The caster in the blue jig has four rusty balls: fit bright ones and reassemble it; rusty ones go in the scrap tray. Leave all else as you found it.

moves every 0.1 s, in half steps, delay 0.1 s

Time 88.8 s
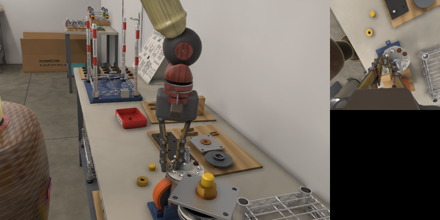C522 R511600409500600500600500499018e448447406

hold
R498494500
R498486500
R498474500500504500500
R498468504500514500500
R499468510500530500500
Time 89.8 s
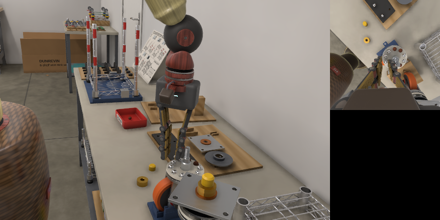C522 R512594411500600500596500471018e445444407

R526498526500612500500
R531496522500612500500
R531496512500610500500
R532498506502604500500
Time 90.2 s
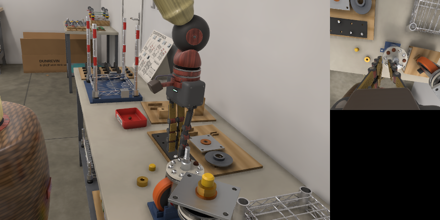C522 R517594418500600499542500409018e448446410

R526500498502588498500
R521504491500570498500
R513512491500544500500
R504524494500522500500
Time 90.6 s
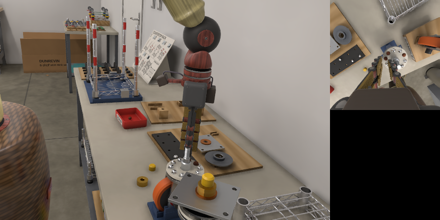C522 R523595418500600500481500402018e452448410

R500528498
R498522500
R498510500
R498504498
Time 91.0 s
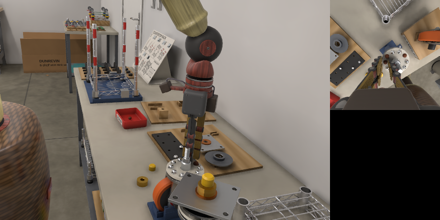C522 R524600418500600500472500404018e455451410

hold
hold
R498500498500500500491
hold
hold
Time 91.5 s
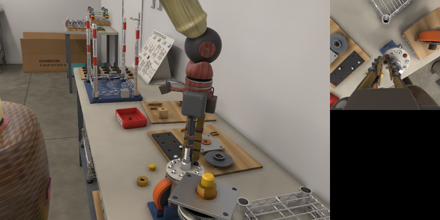C522 R524600418500600500472500404018e456452410

hold
hold
hold
hold
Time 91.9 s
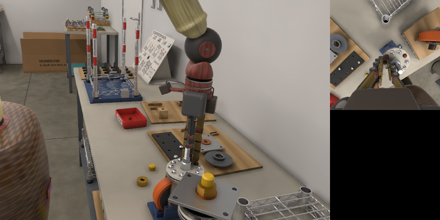C522 R524601418500600499472499404012e456452410

hold
R498488500
R498474500
R498452498
R498434498
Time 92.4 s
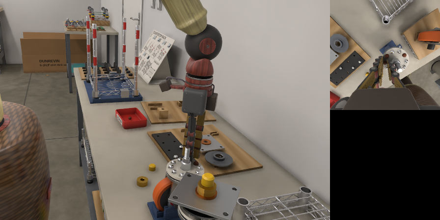C522 R524599418500600500472500404012e454451410

R498418498
R498414502
R491424519
R481444543
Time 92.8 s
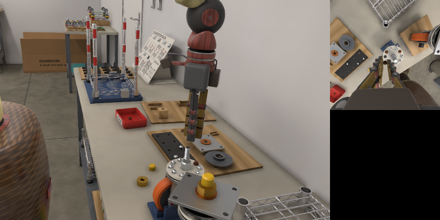C522 R524584418501600500472500404012e446444409

R465466578
R453480607
R446490627
R444496633
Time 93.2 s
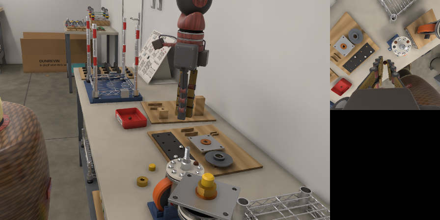C522 R518576432500600499472499404012e439440414

R442498633
R442500631
R442500631
R444504631
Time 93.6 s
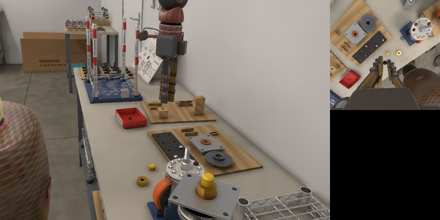C522 R505576462501600499472499404012e434439424

R444508633
R444512633
R444518631
R444524629
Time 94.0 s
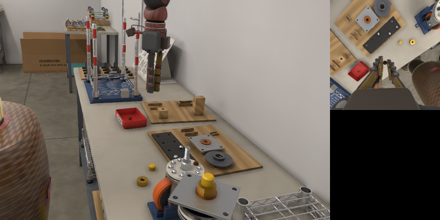C522 R494578489500600499472499404012e432442436

R444534627
R446544625
R448558621
R453570613
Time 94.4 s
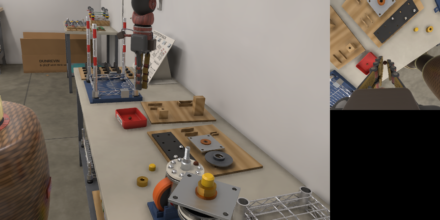C522 R483586515500600499472499404012e432448451

R458590600
R465604584
R472618556
R484618535
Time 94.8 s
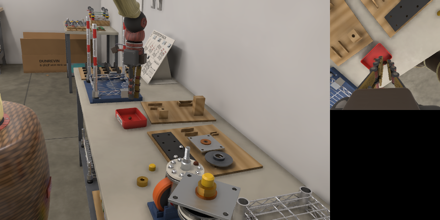C522 R475605535500600499472499404012e434461468

R491606513
R498584504
R500562496
R500544496
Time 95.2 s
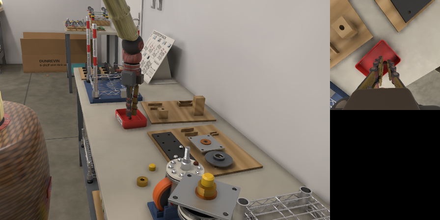C522 R473623538500600499472499404012e437475478

R500524498
R498508498
hold
hold
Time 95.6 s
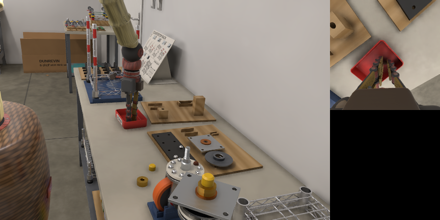C522 R473630538500600500472500404012e439480480

R500496498
hold
hold
hold
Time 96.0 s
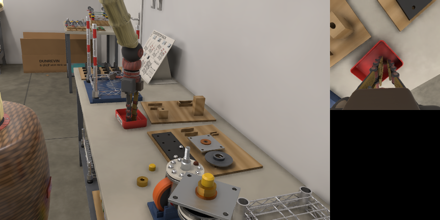C522 R473630538500600500472500404012e439480480

R498496498500500500512
hold
hold
hold
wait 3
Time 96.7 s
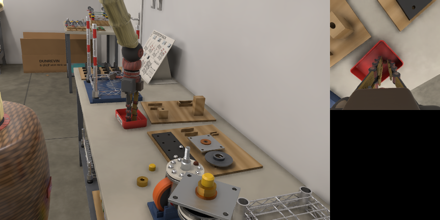C522 R473630538500600500472500404019e439480480

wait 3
R498494498
R498482498
R500464498
R502434494
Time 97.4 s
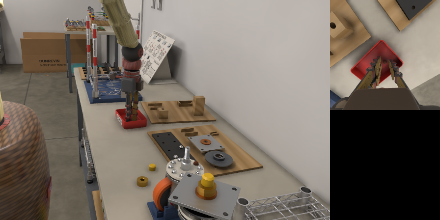C522 R473630538500600500472500404024e438479480

R505410486
R520396467
R536402440
R556420411
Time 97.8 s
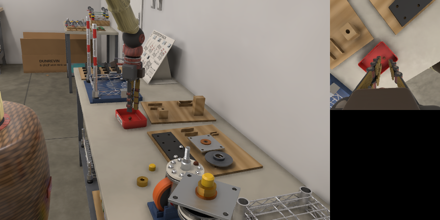C522 R475614536500600500472500404024e436469473

R567442394
R575464382
R578478379
R578490377
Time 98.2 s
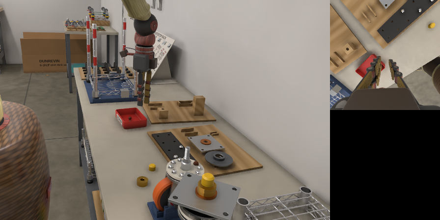C522 R488602516500600501472501404024e440458459

R578500377
R576512376
R576522380
R571540386
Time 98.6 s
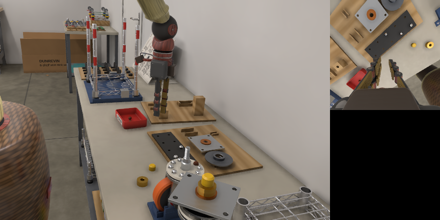C522 R504602492499600501472501404024e447456446

R564558398
R547574423
R529576450
R512564475
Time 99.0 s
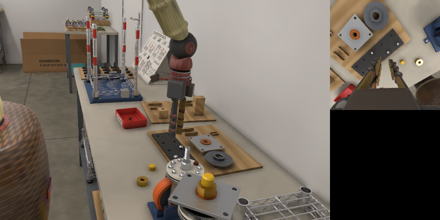C522 R516610474499600500472500404024e458462439

R505546488
R500524496
hold
hold
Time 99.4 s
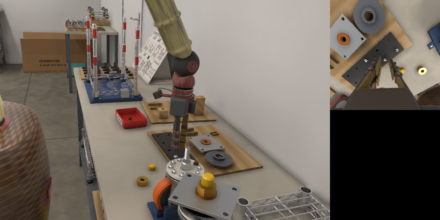C522 R519623469499600500472500404024e464469440

hold
R498508498
R498520496
R496528496
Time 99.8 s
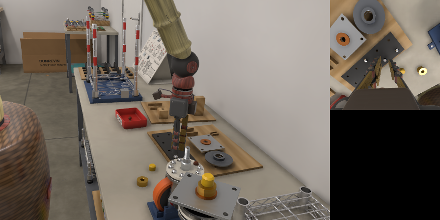C522 R519623469500600500472500404024e464469440

R498524498
R498514498
hold
hold
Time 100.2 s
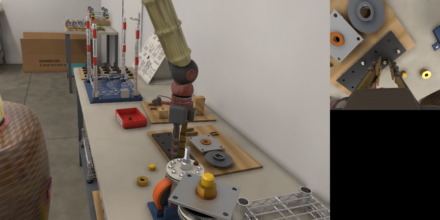C522 R519629469500600500472500404024e466473441

hold
R498496498500500500485
hold
hold
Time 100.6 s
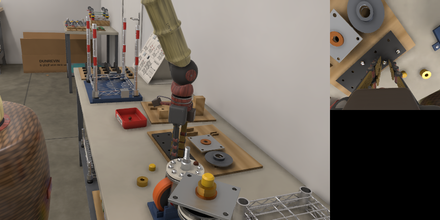C522 R519629468500600500472500404024e466473441

hold
hold
hold
hold
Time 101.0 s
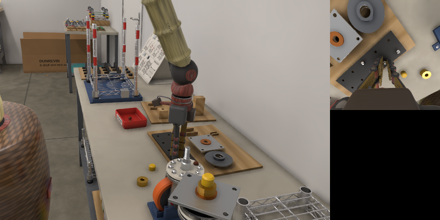C522 R519629469500600500472500404012e466473441

hold
R498490498
R498476498
R500448498
R500416496
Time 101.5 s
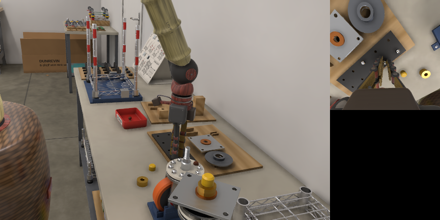C522 R519627468500600500472500404012e465472441

R501386490
R499366480
R502360462
R506364440
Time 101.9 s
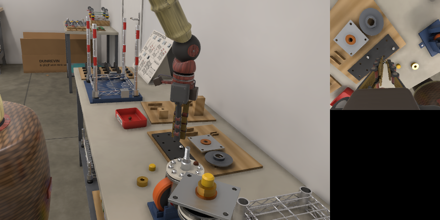C522 R519611467500600500472500404012e457459435

R507382414
R511400392
R510424374
R510448364
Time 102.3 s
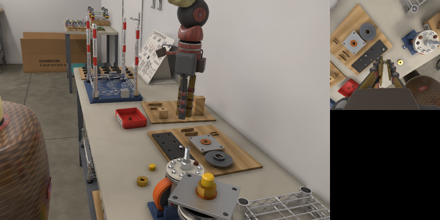C522 R520584452500600500472500404012e446446423

R510470366500500500500
R510490378
R508512404
R504540436
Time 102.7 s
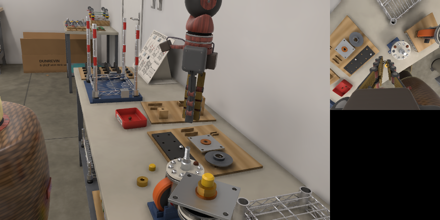C522 R523577426500600501472501404012e442441412

R500564466
R499578486
R498574496
R498558498
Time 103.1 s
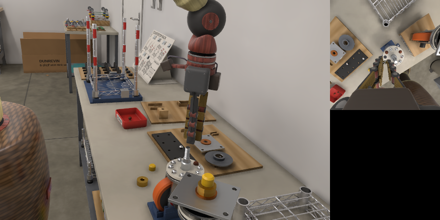C522 R524586418500600501472501404012e448446409

R498540498
R496530498
R498522500
R498512500
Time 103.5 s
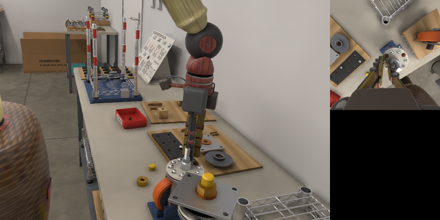C522 R524598418500600500472500404012e454451410

hold
hold
hold
R496496498500500500506
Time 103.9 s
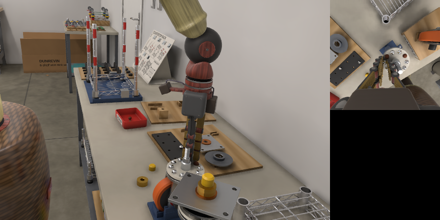C522 R524600418500600500472500404012e455452410

hold
hold
hold
hold
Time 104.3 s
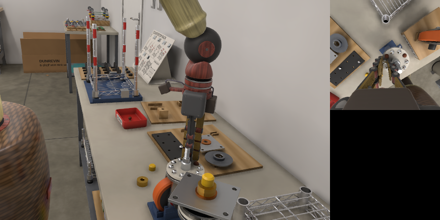C522 R523600418500600500472500404016e455452410

hold
hold
R498498498
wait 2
R498492498
R498482498
R500470498500506500500
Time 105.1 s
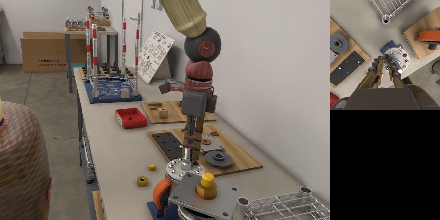C522 R523600418500600500472500404018e455452410

R504466496500518500500
R510472495500538500500
R518484493500560500500
R519496489500570500500
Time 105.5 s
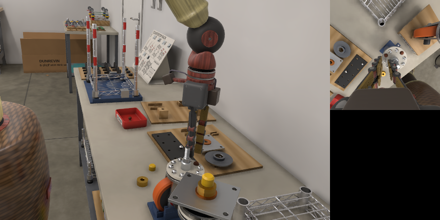C522 R525594417500600500455500411018e452449409

R513504485500566500500
R507510486500548500500
R501518490500528500500
R498524496
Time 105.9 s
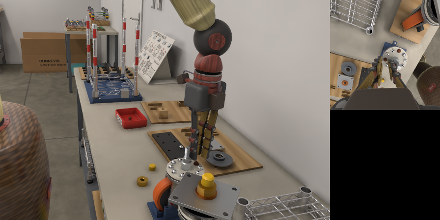C522 R528595415500600500425500434018e455451408

R498524498
R500516500
R498508498
hold
